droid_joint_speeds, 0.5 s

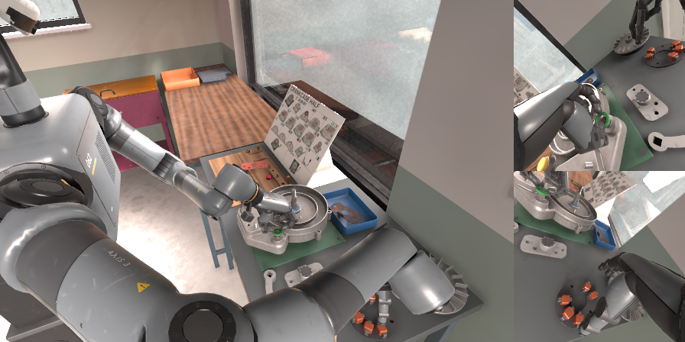R joints 59 72 -73 82 118 -44 -50, 620 -326 101, 0 -2 -100, 56 83 -2, 96, tips 17 -13 122, 29 106 123, 6 107 125, -13 40 66. L joints 31 13 -60 106 -1 -93 69, 490 -69 110, -1 -1 -100, -100 0 1, 7, tips 18 -29 107, 25 -61 108, 6 -44 75, -13 -40 66. Torso joints 762. Base. Camera 286 -575 702, 24 78 -58, 93 -35 -8

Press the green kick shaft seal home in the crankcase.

[0.00, -0.01, 0.00, -0.01, 0.00, 0.00, 0.00, 0.00, 0.000, 0.000, 0.000, 0.000, 0.000, 0.000, 0.000, 0.000, 0.000, 0.000, 0.000, 0.000, -0.02, 0.01, -0.02, -0.02, -0.02, 0.04, 0.01, 0.98, 0.000, -0.010, -0.002, 0.000, 0.006, -0.003, 0.000, 0.000, -0.007, 0.000, 0.000, -0.006, -0.001, 0.000, 0.000, 0.000]
